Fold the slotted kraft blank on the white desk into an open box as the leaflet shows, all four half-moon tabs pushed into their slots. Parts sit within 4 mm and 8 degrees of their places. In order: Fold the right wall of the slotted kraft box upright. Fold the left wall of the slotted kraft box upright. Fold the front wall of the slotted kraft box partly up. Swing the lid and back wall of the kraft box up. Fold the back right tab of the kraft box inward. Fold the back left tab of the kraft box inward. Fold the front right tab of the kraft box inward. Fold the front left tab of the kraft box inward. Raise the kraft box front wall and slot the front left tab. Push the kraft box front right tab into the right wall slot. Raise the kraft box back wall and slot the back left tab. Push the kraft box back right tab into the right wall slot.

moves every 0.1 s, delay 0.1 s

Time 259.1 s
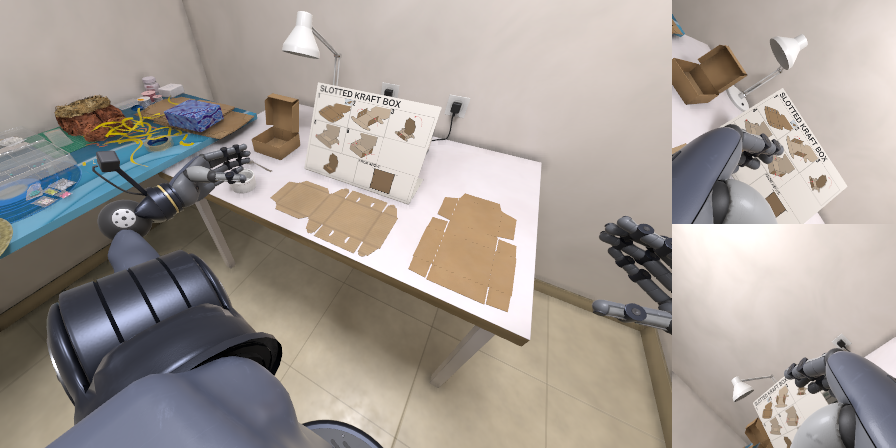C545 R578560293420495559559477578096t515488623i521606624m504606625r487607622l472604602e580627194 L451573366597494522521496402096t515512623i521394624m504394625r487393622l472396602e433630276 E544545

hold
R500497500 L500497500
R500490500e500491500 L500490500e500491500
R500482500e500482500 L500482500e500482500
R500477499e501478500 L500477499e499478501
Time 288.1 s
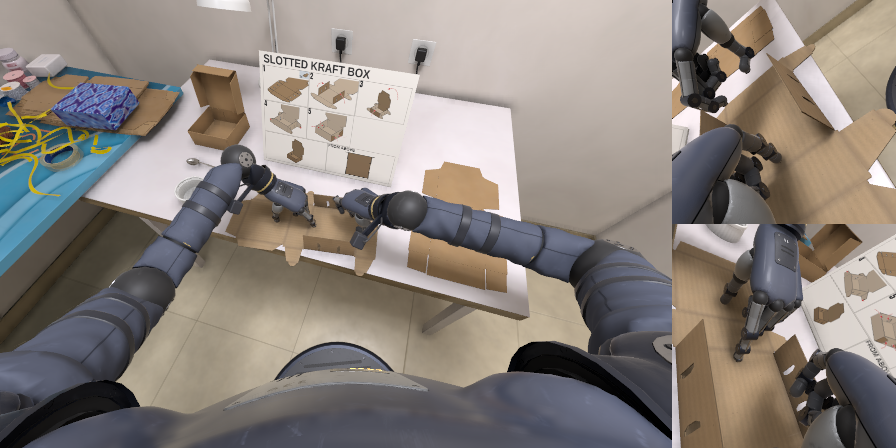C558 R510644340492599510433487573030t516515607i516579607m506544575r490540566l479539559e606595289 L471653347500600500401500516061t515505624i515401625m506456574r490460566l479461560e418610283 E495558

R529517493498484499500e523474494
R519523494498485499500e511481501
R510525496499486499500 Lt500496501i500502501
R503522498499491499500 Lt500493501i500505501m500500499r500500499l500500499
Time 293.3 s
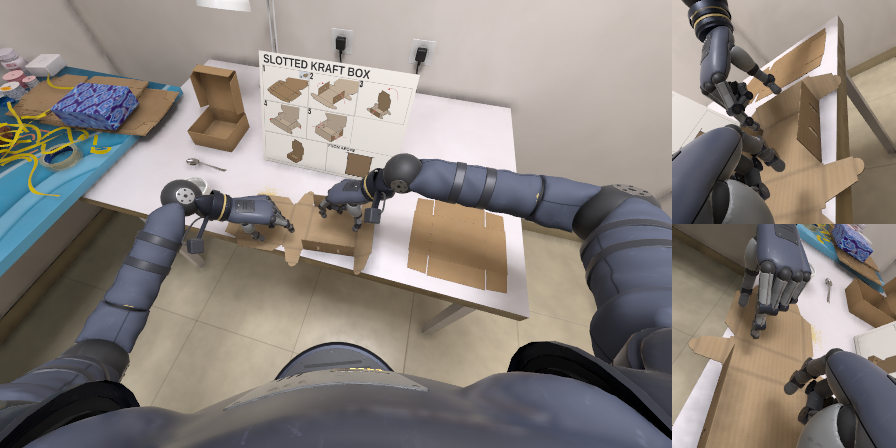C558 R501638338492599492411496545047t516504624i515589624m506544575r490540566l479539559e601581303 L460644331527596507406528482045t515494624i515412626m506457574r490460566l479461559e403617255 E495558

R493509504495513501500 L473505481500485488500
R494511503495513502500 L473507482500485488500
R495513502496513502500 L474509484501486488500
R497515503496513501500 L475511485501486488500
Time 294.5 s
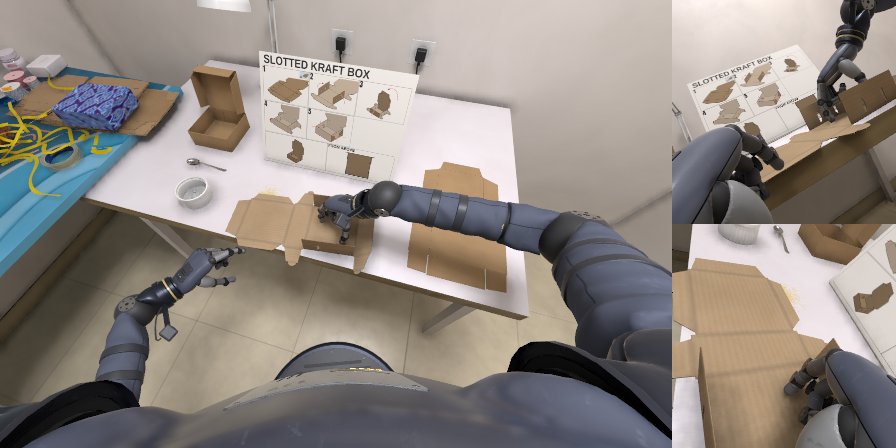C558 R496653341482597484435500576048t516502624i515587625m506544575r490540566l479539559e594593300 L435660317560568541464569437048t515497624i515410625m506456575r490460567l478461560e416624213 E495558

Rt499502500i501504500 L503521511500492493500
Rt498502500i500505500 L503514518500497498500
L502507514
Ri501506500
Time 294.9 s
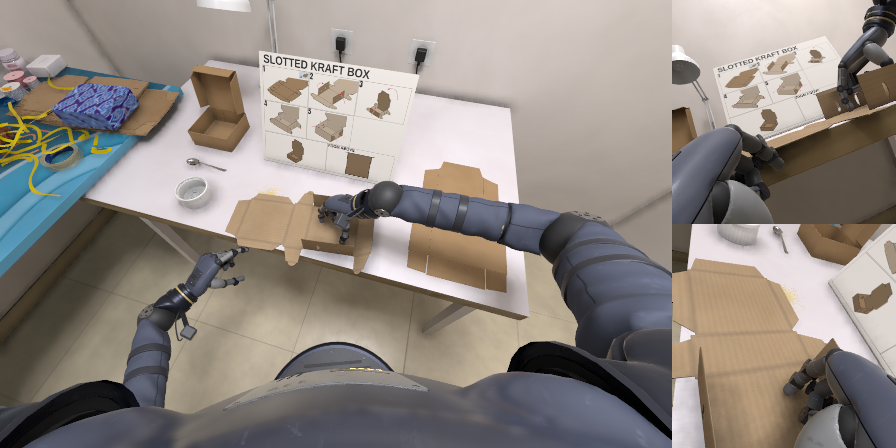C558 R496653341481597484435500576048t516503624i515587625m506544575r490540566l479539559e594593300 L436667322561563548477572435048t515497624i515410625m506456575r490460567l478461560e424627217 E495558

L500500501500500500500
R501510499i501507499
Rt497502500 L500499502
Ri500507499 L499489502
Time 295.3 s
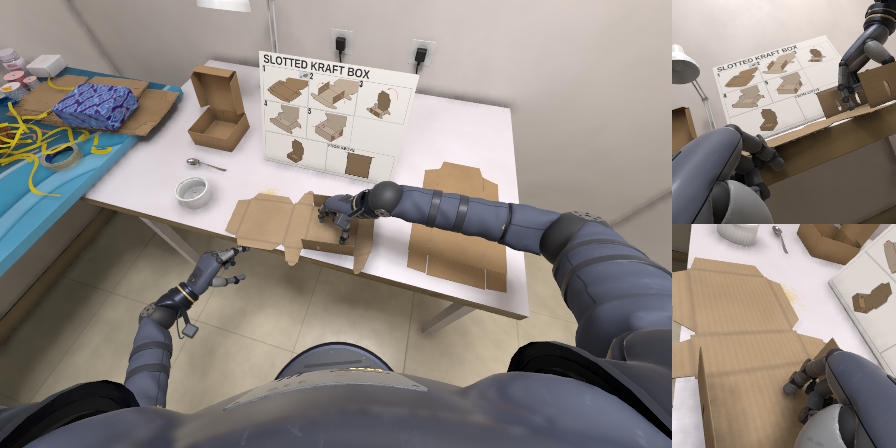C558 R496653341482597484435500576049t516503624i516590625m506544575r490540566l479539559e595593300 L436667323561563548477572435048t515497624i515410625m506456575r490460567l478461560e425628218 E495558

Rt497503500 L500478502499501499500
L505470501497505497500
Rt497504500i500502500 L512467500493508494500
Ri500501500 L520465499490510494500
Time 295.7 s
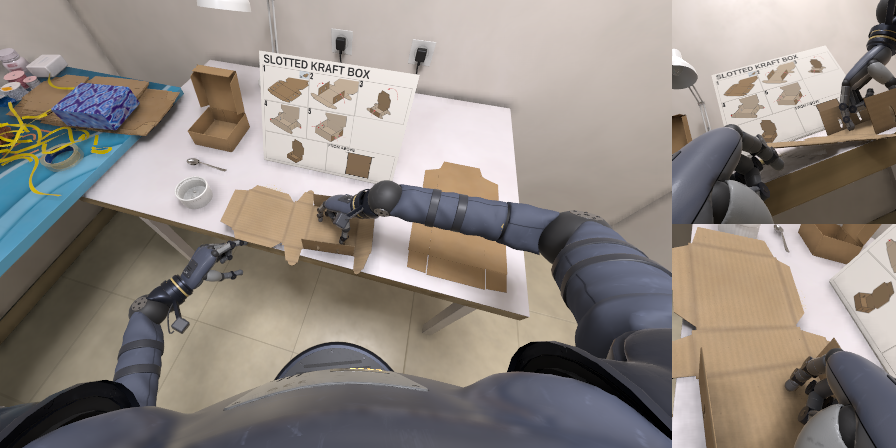C558 R496653341482597484435501576050t516503624i515593625m506544575r490540566l479539559e594593301 L437657323566562543476571433048t515497624i515411625m506456575r490460567l478461560e422626216 E495558

Ri500500501 L527464498487512496500
Rt497504501 L534468497485511499500
Ri500499500 L538475498484508501500
Rt497505501 L537492501485505504500i501499499
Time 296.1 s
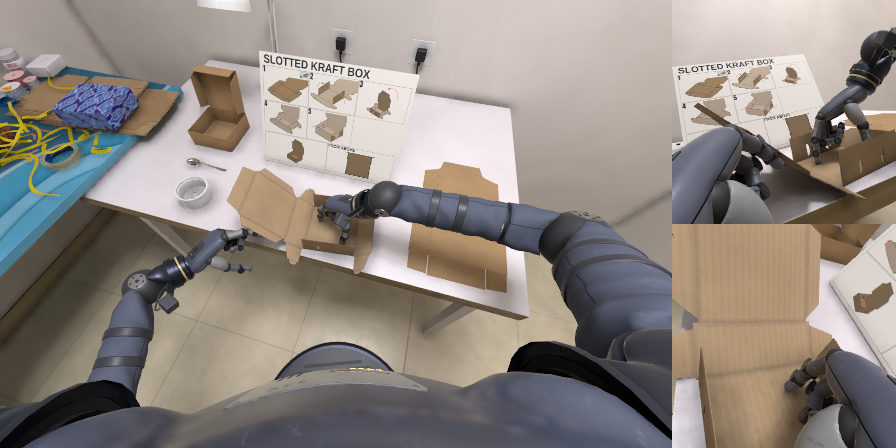C558 R496653341482597484435501576050t515503624i515592625m506544575r490540566l479539559e594593300 L453642320573567515466554423048t515497624i515411625m506456575r490460567l478461560e409622217 E495558

Rt499506500i500496500m500500499 L532509505486502507500
Rt500510500i500491501m500500497r500501498l500500498 L527519508487500507500
Rt500509500i500492501r500500497 L522521509488500507500i500499500
Rt500507500i500494501m500500497l501500497 L520509506489504504500
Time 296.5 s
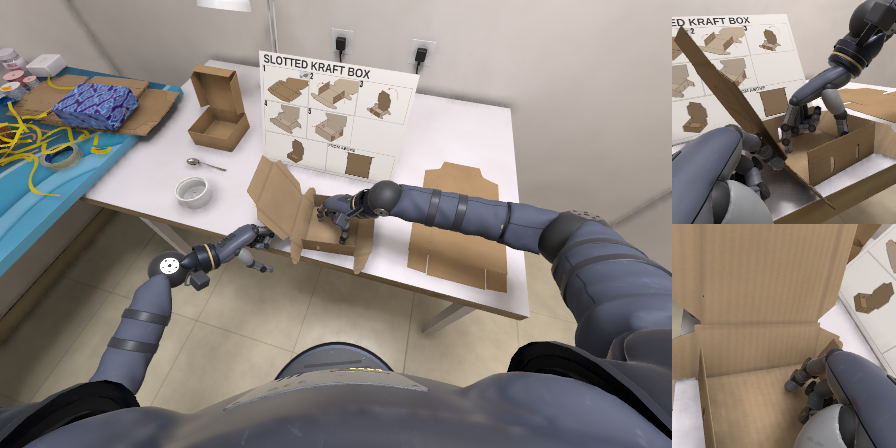C558 R496653341482597484435501576050t516502624i515592625m506544573r490541565l479539558e594593300 L464647321567575501461537416048t515497624i515410624m506456575r490460567l478461560e407622223 E495558

Rt500506500i500495501m500500497r500500497 L518494503489507501500
Rt499505500m500500497l500501498 L511489499489505504500
Ri500496500 L502489496490501508500i501499501
Rt499507500i500494500 L489489494495499512500i501499501
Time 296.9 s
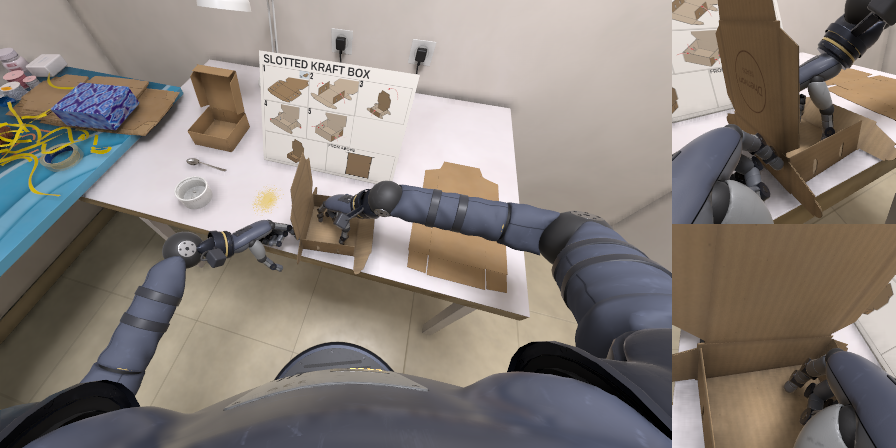C558 R496653341482597484435500576050t516503624i515591625m506544569r490540561l479540556e594593300 L470645321561578485453520414049t515497624i515410624m506456575r490460567l478461560e406622233 E495558

Rt499508501i500493501m500500499r499501499l500500499 L478490492499499514500
Rt499507501i500493501m500500498r499501498 L474494485499499516500
Rt499506501i500495501m500500499 L476497476498499516500
Rt499507500i500494500 L484494469497499516500i500501500e484487482
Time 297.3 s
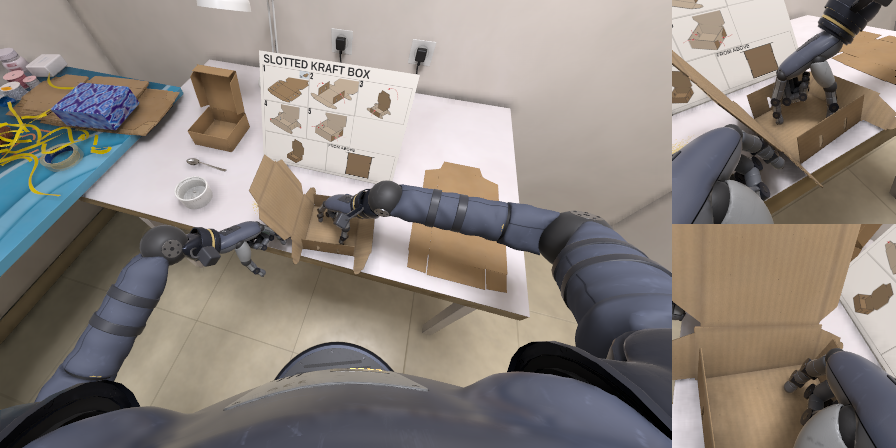C558 R496653341482597484435500576049t516503624i515591626m506544567r490541560l478540554e595593300 L459642313541590483452505412049t515497624i516409625m506456575r490460567l478461560e395616230 E495558

Rt499509500i500492500m500500499 L493490467496500514500e489490486
Ri500491500r500501498l500501498 L499492479497501509500
Rt499508501i500493501m500501498
Rt499506501i500495501r500501499
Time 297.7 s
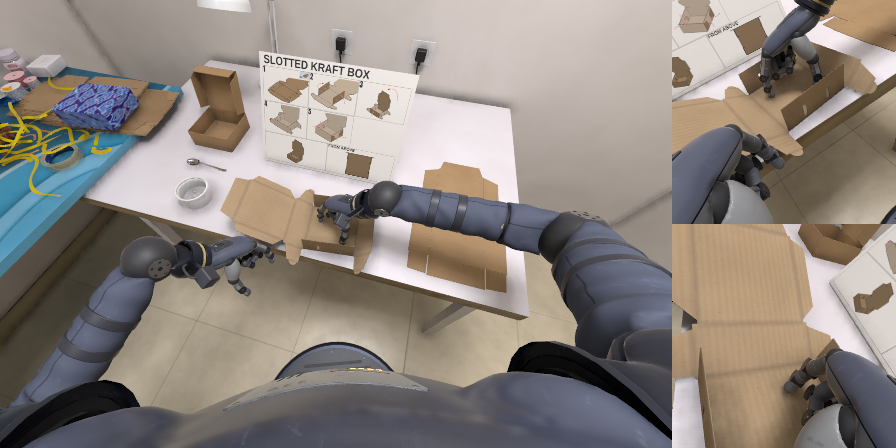C558 R496653341482597484435500576049t516503624i515590625m506544566r490542559l478541553e594593301 L456639304528594480453495412049t515497624i516410625m506456575r490460567l478461560e392613226 E495558

Rt499505500i500496500m500500501r500500501l501500501
Rt499504500i500497500m500499502r500499502l501499502
Rt499505500m500499503r500499502
Rt499504500i500498500r500499502l500499502
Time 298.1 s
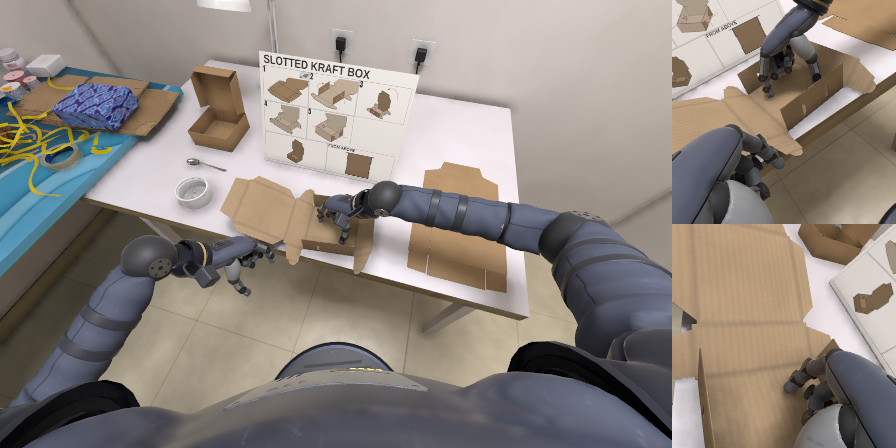C558 R496653341482597484435500576049t516503624i516590625m506544567r490541560l479540554e594593300 L456639304528594479452495412049t515497624i516410625m506456575r490460567l478461560e392613227 E495558

Rt499503500m500500502r500500502
Rm500500502l500500502 L500501501
Ri499499501m500500502r500500502
Rt499502501m500500502
Rm500500502r500499502l501500501
Ri500499500 L508498507498496501500t500496496i499508489
Rt499506500i500495500r501500500 L522494516496490502500t501490489i500512482
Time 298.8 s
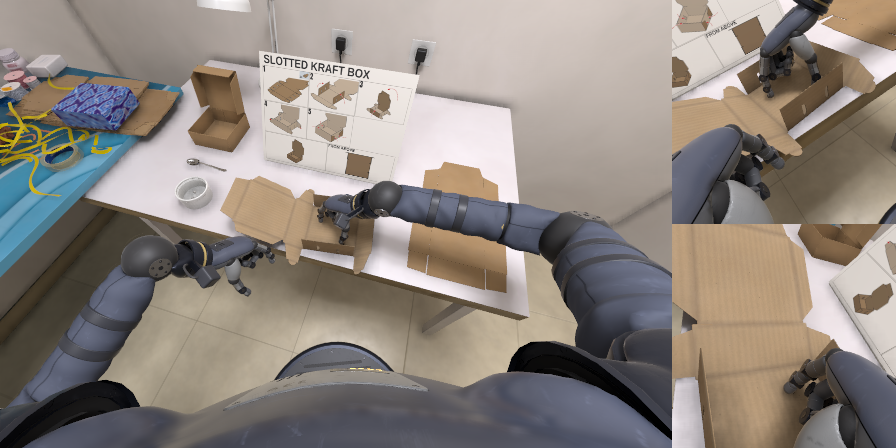C558 R496653341482597484435500576048t516503624i515590626m506543572r490540564l479540557e595593300 L457640304528594479453494412048t515496624i515411625m506456575r490460567l478461560e392613227 E495558

Rt500510500i501492500m500500497r500500497l500500498 L529492527495488503500t501489483i501510484
Rt499509500i500493500 L526494538495488503500t501490487i502509493
Rt499507500i500494500m500500497r500500497l500500498 L520498545495489502500t500490493i501510499
Rt499505500i499496500m500500497r500501498l500501498 L515502547496491502500t501490498i501505500
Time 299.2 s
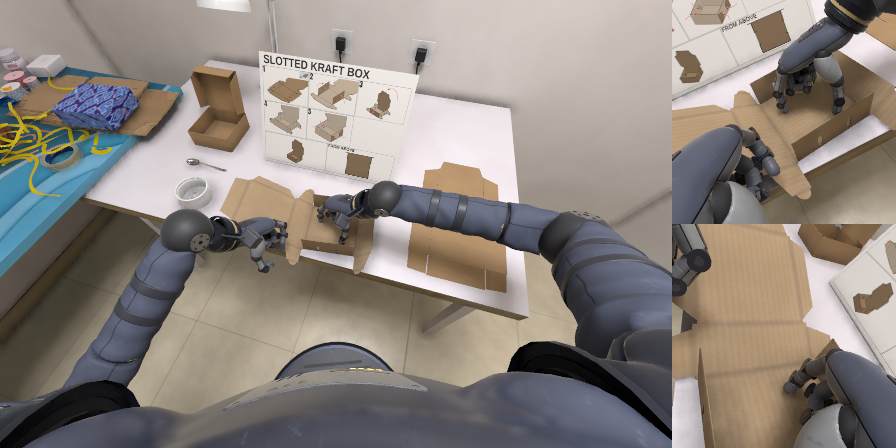C558 R496653341482597484435500576048t516503624i516590625m506544569r490540561l479540555e594593300 L468637317528593477469486406026t517483608i517426608m506456575r490460567l478461560e403621242 E495558

Rt499504500i500497500m500500499 L513504547497491502500t500496499i500504499
Ri500498500r500501500l501500500 L511505547497491502500i500502500
Rt499503500i500499500m500500502r500500502l501499502 L510506548497492502500
Rm500500503 L509508548497492501500t500499500i500500501
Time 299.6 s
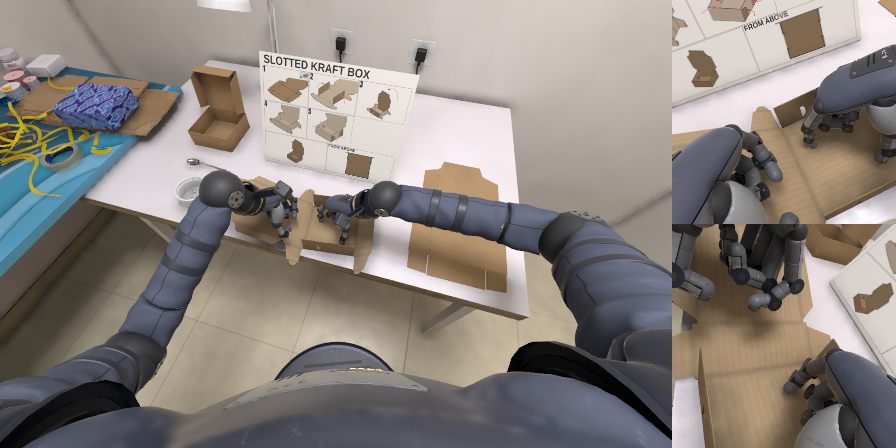C558 R496653341482597484435500576048t516503624i516590625m506544568r490541560l479540554e594593300 L473638337529593475482480404017t517477606i517432608m506456575r490460567l478461560e415621261 E495558

Ri499500501r500499502l500500502 L508509548497491501500t500498500i500504499m500500499r500500499l501500499
Rt499502501m500500502r500500502l500500502 L507511548497491502500t500498500i500500499m500500499e514484536
Rm500500502 L507514547497491502500m499500500e507478537
Rr500500502 L504517547497490502500i500498500m500500501e510476535
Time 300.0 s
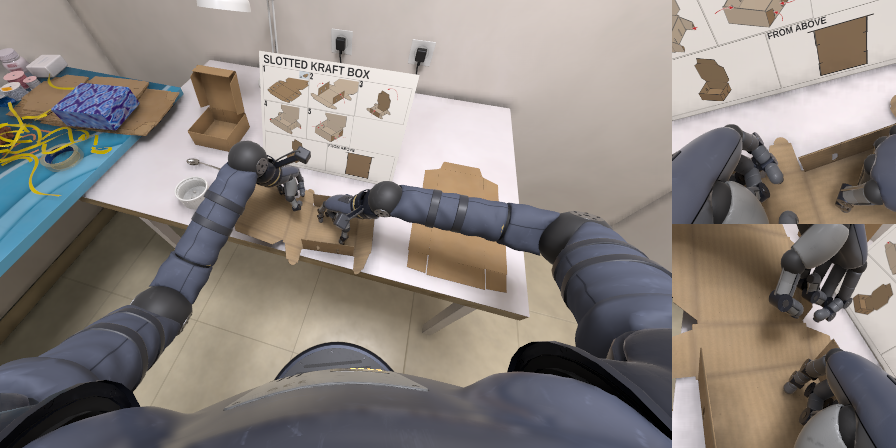C558 R496653341481597484435500576048t516503624i515590626m506543571r490541563l479540557e594593300 L477642358529592474495474404015t517475606i517433607m506456574r490460566l479461559e424616278 E495558

Rt499505500i500496500r499500500 L503521541496488502500l500500501e518481529
Rt499508500i500494500m500500497r500500498l500500498 L502527532495486503500
Rr500500497 L501526519496488503500
Rt499507500i500495500m500500497r500500497l500500498 L499518506
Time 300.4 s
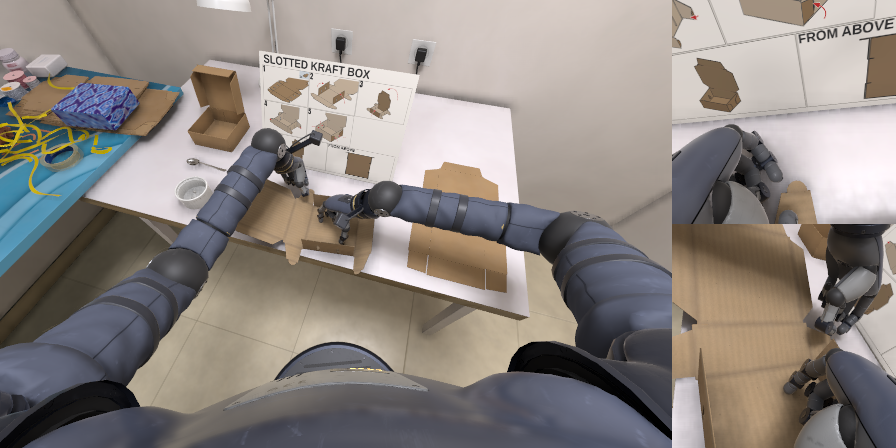C558 R496653341482597484435500576048t516503624i515589626m506544570r490541562l479540556e594593300 L479652374531591472514467407015t517474606i517432607m506456575r490460566l479461560e432607291 E495558

Rt499506500i500496500m500500497l500501498 L498511499
Rt499505500i500497500m500500498r500501499
Rt499504500i500498500m500501500l501500500
Rm500500502r500500501
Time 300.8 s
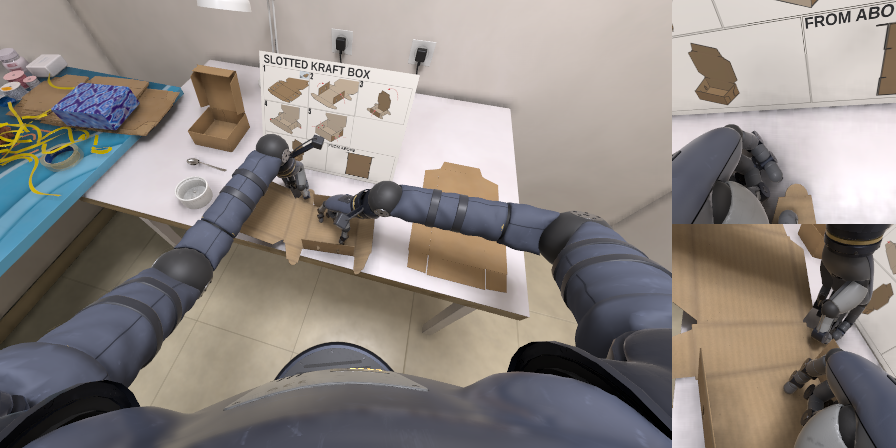C558 R496653341482597484435500576048t516503624i516590625m506544568r490541560l479540555e594593300 L478655374531591473516467407015t517474606i517432607m506456575r490460566l479461560e433607291 E495558

Rt499503500i499499500r500500502l500499502
Rm500500502
Rt499502501i499500501m500500502r500500502l500500502
Rm500500502 L499502501
Rm500500502r500499502l501500501
Rt499504500i500498500
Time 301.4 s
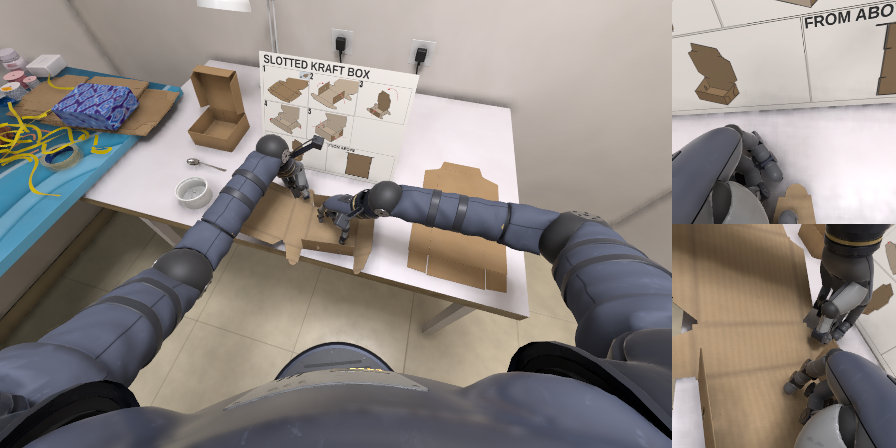C558 R496653341482597484435500576048t516503624i515589626m506544571r490541563l478540557e594593300 L478655374531591473516467407015t517474606i517432607m506456575r490460566l479461560e433607291 E495558

Rt499508500i500494500m500500499r500500499
Rt500511500i501491500m500500497r500500497l500500498
Rt499509500i500492500 L500501500499501500500t501496500i500504500
Rt499508500i500494500m500500497r500500497l500500498 L500501498498506499500t501495500
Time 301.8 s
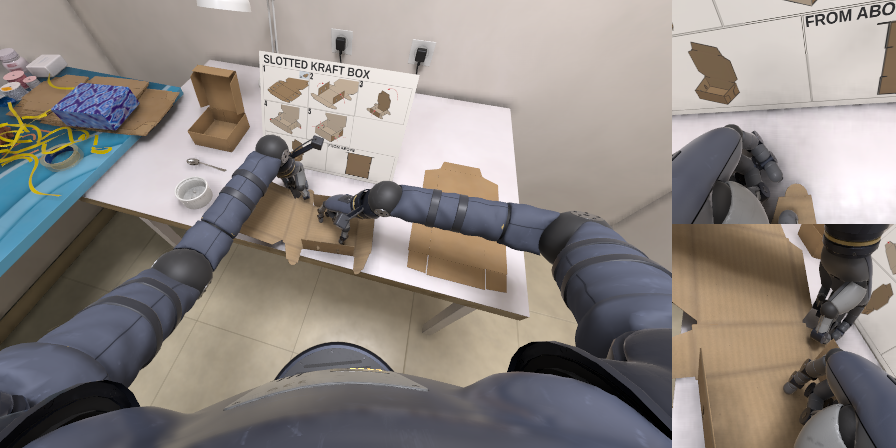C558 R496653341482597484435500576048t516504624i516589626m506544569r490540562l479540556e594593300 L478655374531591473516467407015t517474606i517432607m506456575r490460566l479461560e433608291 E495558

Rt499506500i500496500m500500497l500501498 L500502495497512499500i501505500
Rt499504500i500498500r499501498 L501502497499515500500i500503500
Rt499503500i500499500m500501500r499501500 L502503500504514500500i500500501
Rt499502500m500500502r500501501l500500501 L502504501509512500500t500500499i501503499m500500498l500500499
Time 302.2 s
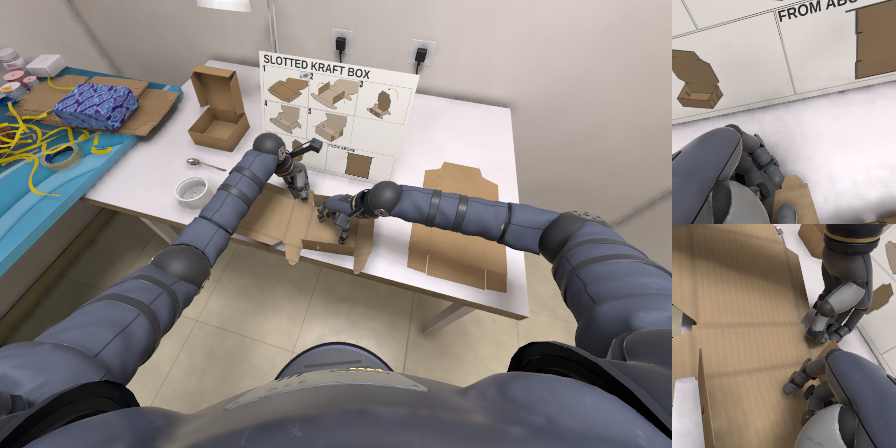C558 R496653341482597484435500576046t516505624i516588625m506544566r490541559l478541554e594593300 L478656372526591467500466406008t518470606i518437607m506456575r490460566l479461560e433606292 E495558

Rt499501500i499500500m500500503r500500502l501499502 L503504500513510499500m500500497r500500498l500500498
Rm500499503r500500503l501499502 L503504499516508498500t500498499i501505498m500500497l500500497
Ri500501500m500500503l501499502 L504504498517505498500m500500498r500499498
Rt499501500r500500502 L504504498515503498500m500500498r500499498l500500498
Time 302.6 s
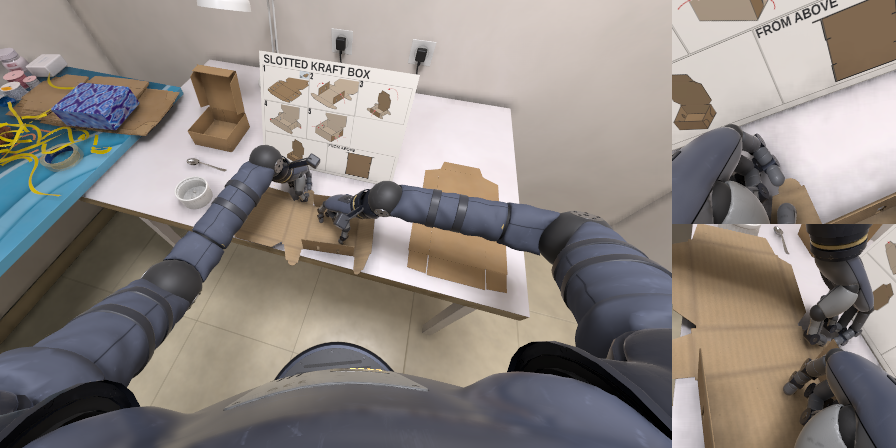C558 R496653341482597484435500576046t516504624i515588625m506543570r490541562l479540556e595593300 L479657373523596483486486402007t518469605i518437607m506456572r490460564l479460558e429610287 E495558

Rm500500502l500500502 L504504498513502497500m500500498
Rr500499501 L503504497513501497500r500500498
Rr500500501 L502503495514500497500i500503500m500500499l500500499
Ri499502500m500500501r500500501 L501502494512500498500m500500498l500499499
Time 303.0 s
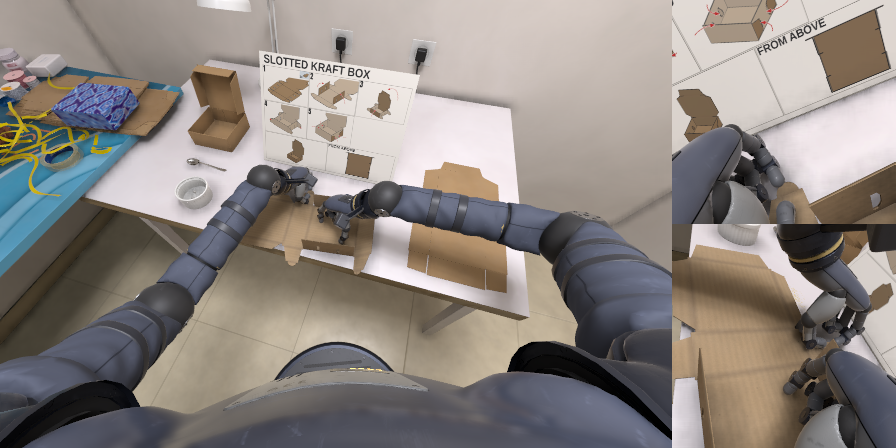C558 R496653341482597484435500576046t516504624i516588625m506543572r490540564l479539558e595593300 L480657373527596503484508402005t518467605i518438606m506456570r490459562l479460556e425616278 E495558

Rt499500500 L501502493509500498500r500499498l500499498
L501503493505500499500t500501501i500499501m500500502r500500502l500500502
L499502494501500500500
Lt500502502i500497501
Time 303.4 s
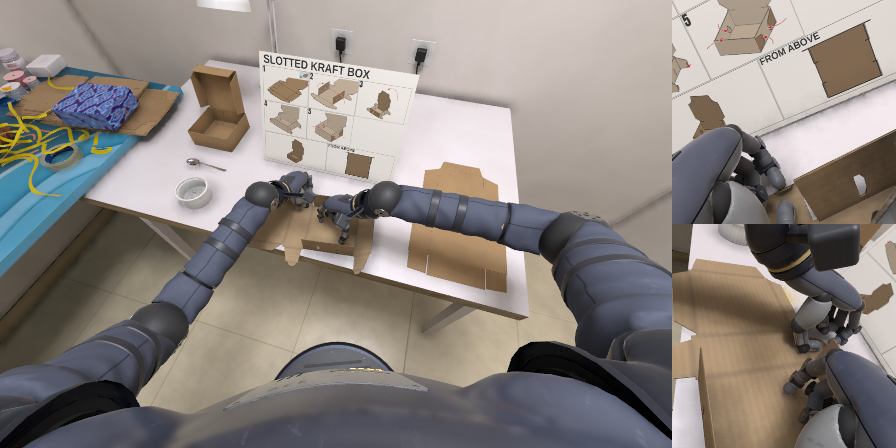C558 R496653341482597484435500576046t516505624i515589625m506543573r490541564l479540558e594593300 L480657371528595514484519403005t518467605i518438607m507457569r490459562l478460556e423620271 E495558

L499502499499500500500m500500504r500500502l500500502
Li499499501r500500502
Rr500500501 L500502501t499502501
R500501501500500500500 L500501501t499503501i500501500r500500502
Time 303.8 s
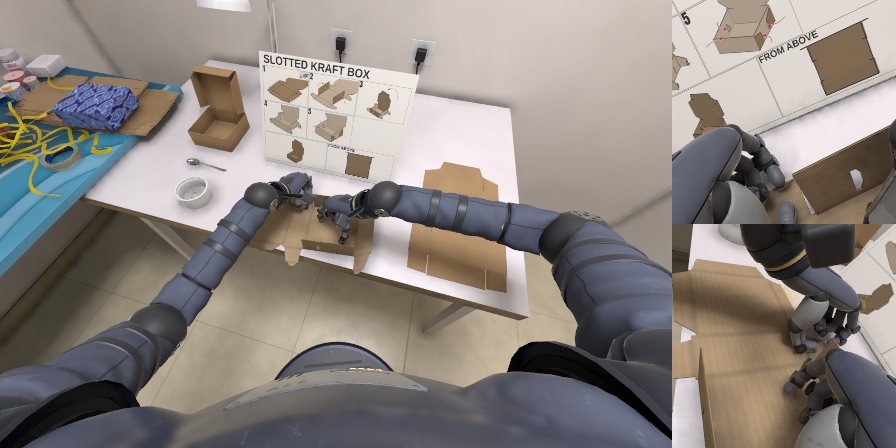C558 R496653341482597484435500576046t516505624i515589625m506543573r490541565l479540558e594593300 L480657370528595513484518403006t518468606i517436609m507457574r490459565l478460559e422620270 E495558

Li500501500l501501501
hold
Li500501500
Lt499502501i500501499
Li500502499
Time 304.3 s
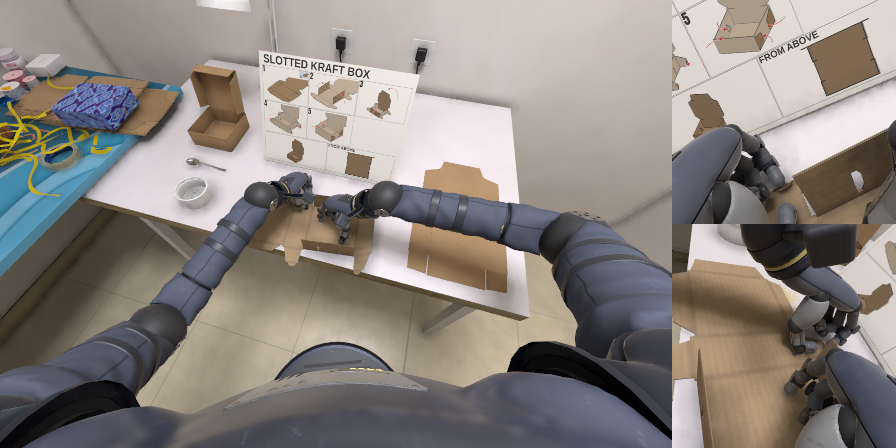C558 R496653341481597484435500576047t516504624i515590625m506544573r490541565l479540558e594593300 L480656370528595513484518403007t518469606i518436609m507457574r490459566l479461560e422620270 E495558

hold
R500502500 L500502500499500500500
R501506499 L499503499496500500500
R502511499499499499500 L499504498493500501500
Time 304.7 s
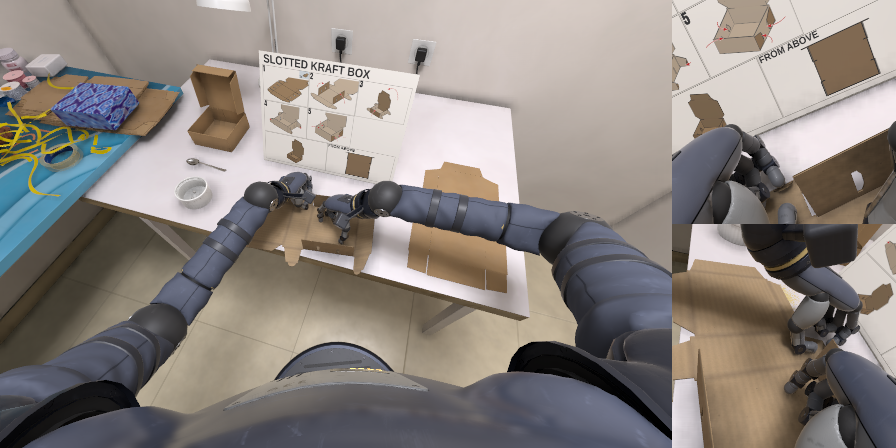C558 R496653341481597484435500576048t516504624i515590625m506544573r490541565l479540558e594593300 L480657370528595512484517403007t518469606i518437608m507457574r490459566l479461560e422619271 E495558

R503512499 L499504497491500502500
L500504498490500501500
L500504500493500501500t499501502
Lt499502502
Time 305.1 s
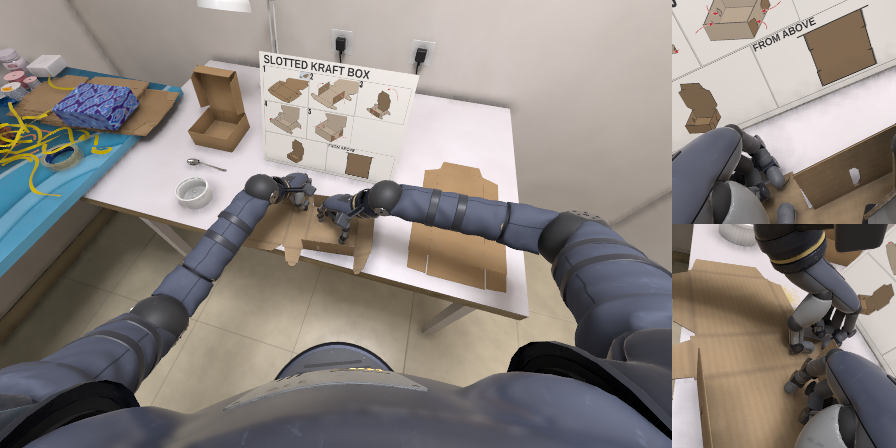C558 R496653342481597484434500576048t517504624i515590625m506544573r490541565l479540558e594593301 L479657368526596501484505401006t517468606i518438608m507457574r490459566l479461560e423618274 E495558

Rt498501501
hold
hold
L500503501497499500500t500503502i500499500
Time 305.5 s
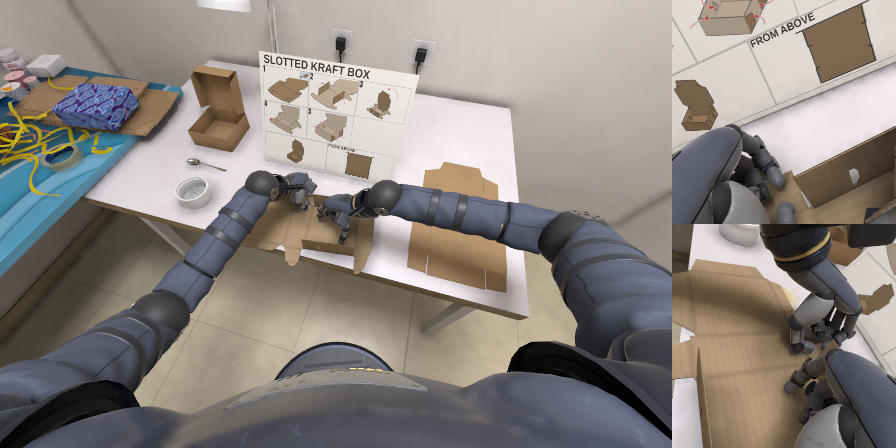C558 R496653342482597484434500576048t517504624i515590625m506544573r490541565l479540558e594593301 L479657368526597499483503401005t517468606i518438608m507457574r490459566l479461560e423617275 E495558

L500504501495499500500t500504502
hold
L500503500
R502512498 L500503500499500501500
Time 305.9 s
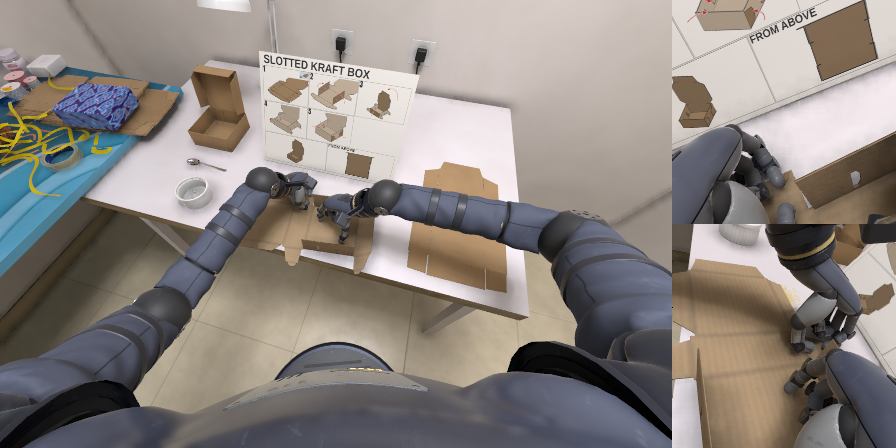C558 R496653342482597484434500576048t517504624i515590625m506544573r490541565l479540558e594593301 L479657368526596495484499401006t517468607i518438607m507457574r490459566l479461560e424617277 E495558

hold
Lt500503501i499500501
L500502500t500505501i499497501
L499493495t500505501
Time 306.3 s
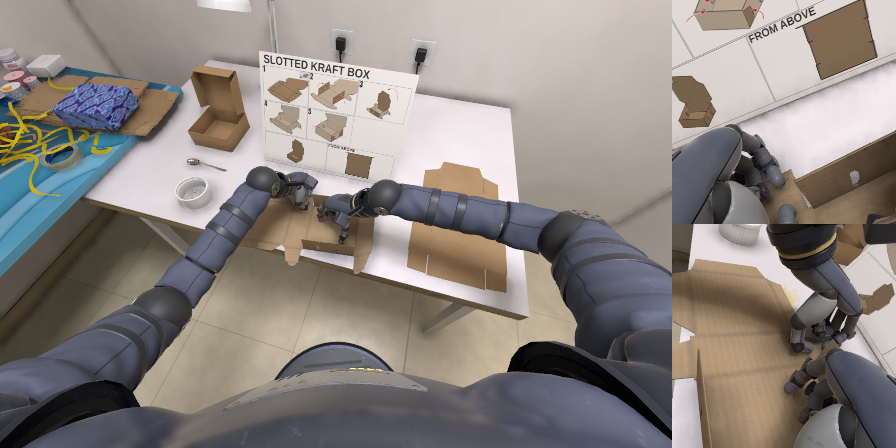C558 R496653342482597484434500576048t517504624i515590625m506544573r490541565l479540558e594593301 L479657368525597494484498401007t517469607i518437607m507457574r490459566l479461560e424616277 E495558

L497484488501500499500t500504500i499496501
L491483476505500499500t500499499i500499500
L486489464509500498500
L487494457510500498500t500497499i500501500
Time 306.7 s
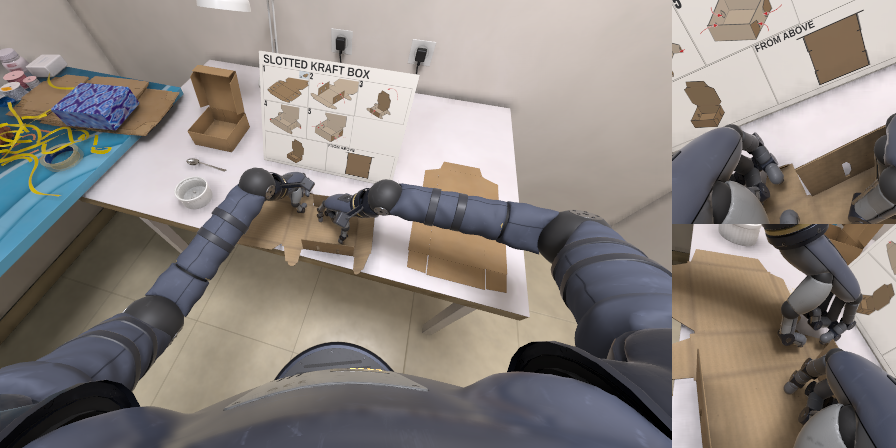C558 R496653342482597484434500576048t517503624i515589625m506544573r490541565l479540558e594593301 L477652362526597497484501401014t517474607i517434608m507457574r490459566l479461560e419618271 E495558

L491498455509500498500
L494501454507500499500i500501500
L496503454507500499500
L496505454507501498500
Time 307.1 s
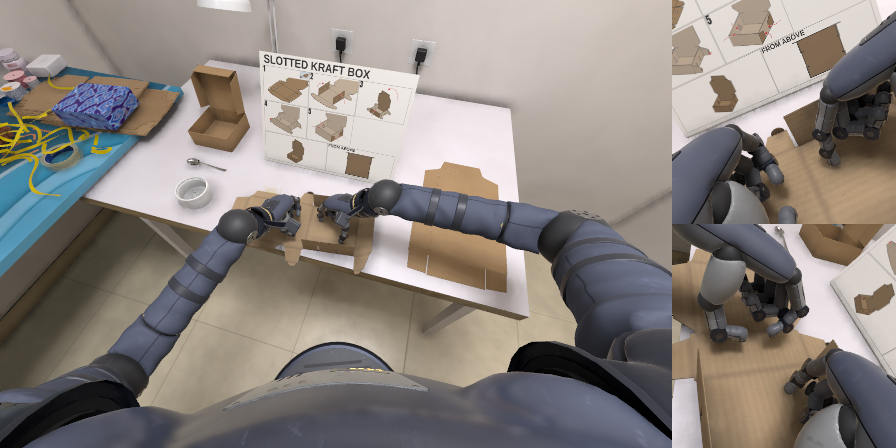C558 R496653342482597484434500576048t517503624i515589625m506544573r490541565l479540558e594593301 L473650340528595512485517403010t517471606i517435608m507457574r490459566l479461560e408623243 E495558

L496508455508501498500
L497514459510500498500
L499519465511500498500
L500519481509500499500
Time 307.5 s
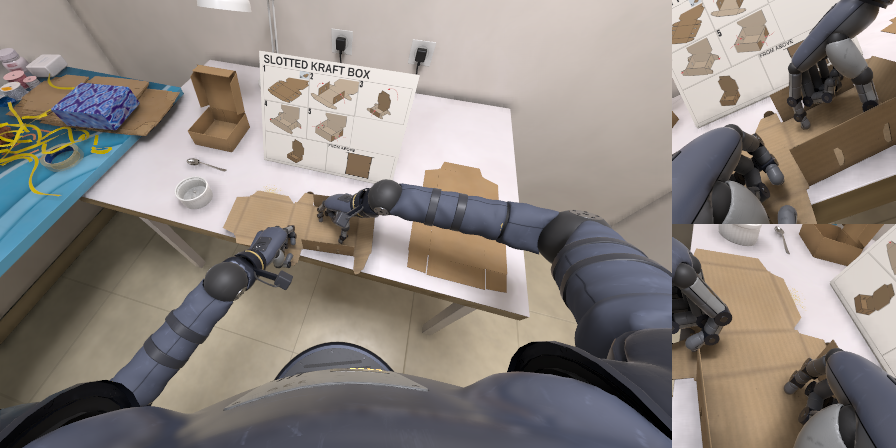C558 R496653342482597484434500576048t517503624i515589625m506544573r490541565l479540558e594593301 L472653323530592523485529405010t517471606i517435608m507457574r490459566l479461560e406622224 E495558

L500515496505500499500
L500509502502500500500
hold
hold
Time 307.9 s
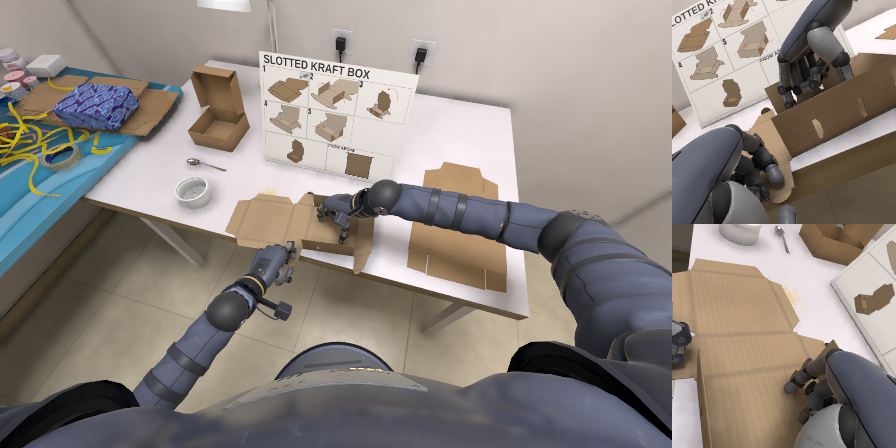C558 R496653342482597484434500576048t517504624i515590625m506544573r490541565l479540558e594593301 L472659318531589532485538409010t517471606i518435607m507457574r490459566l479461560e408621214 E495558

L500503506
L501503510498500500500
L501502509492500501500
L500501505486500502500i499498502e489500527
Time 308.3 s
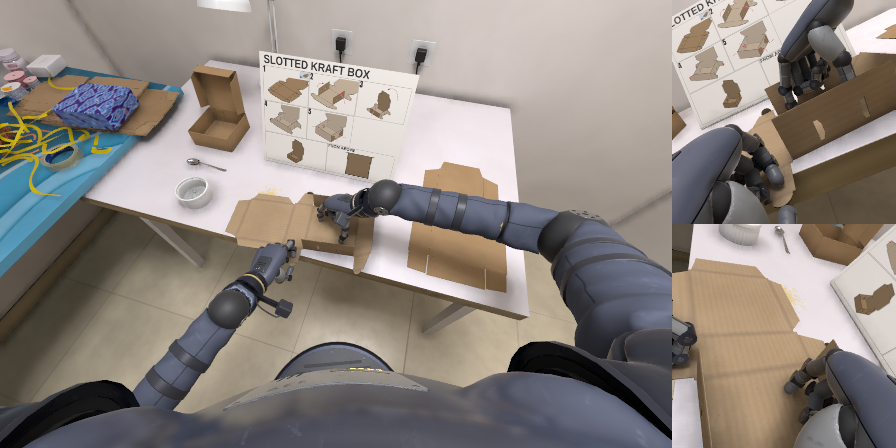C558 R496653342482597484435500576048t516504624i515590625m506544573r490541565l479540558e594593301 L472659320531590532485538409010t517471606i518437606m507457574r490459566l479461560e408621216 E495558

L500500504483500503500e489500531
L500500503482500503500i499497503
L500500502482500503500i499496503
L500500502483500503500
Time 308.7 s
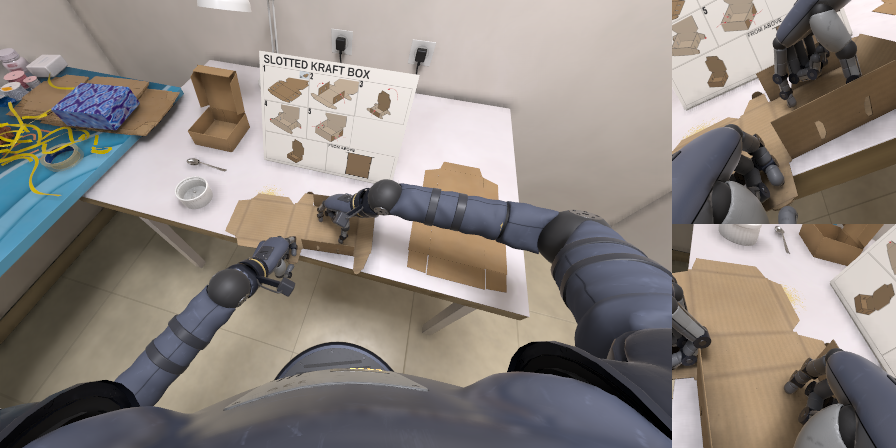C558 R496653342482597484434500576048t516504624i515590625m506544573r490541565l479540558e594593301 L472658320528596508485513402010t517471607i518437607m507457574r490459566l479461560e405622231 E495558

L500500503484500503500
L500500504485501502500i499496503
L500501505487501502500
L501501507491500502500
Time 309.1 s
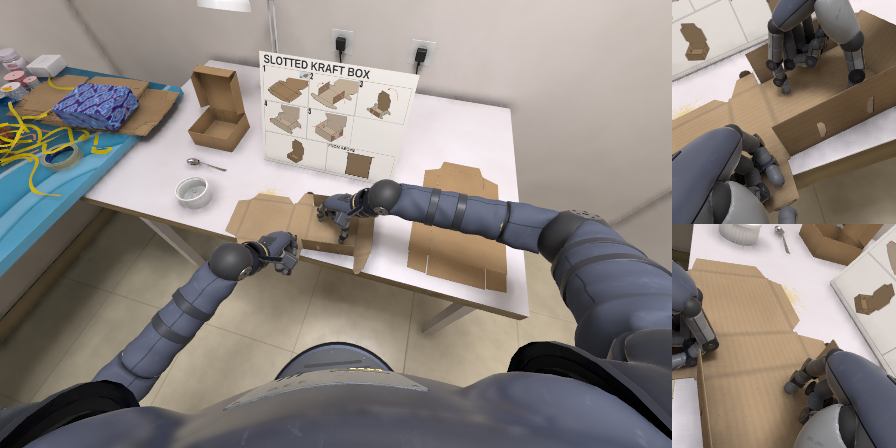C558 R496653342482597484435500576048t517504624i515590625m506544573r490541565l479540558e594593301 L472657320525596490484494401010t517471607i518436607m507457574r490459566l479461560e406622239 E495558

L501502508495500501500i499495503
L501503508499500500500i499495502
L501504508506500499500i499494502
L501505507512500498500t501499499
